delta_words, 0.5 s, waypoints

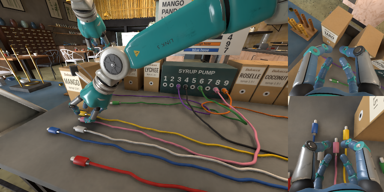R -190 202 277, -63 76 14, 68 46 57, 32, tips 0 -23 123, 23 0 123, 0 23 123, -23 0 123. L -183 12 474, -12 66 74, 43 -64 64, 25, tips 0 19 123, 19 0 123, 0 -19 123, -20 0 124. Base. Head 4 27. Camera 248, 0 46 89, 100 0 0

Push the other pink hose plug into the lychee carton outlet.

R left 12 down 25 away 3 tipaway 0 close 1t500500500i500500499m500500500r500500499 L right 0 close 1t500500500i500500500m500500500r500500500 B500500500
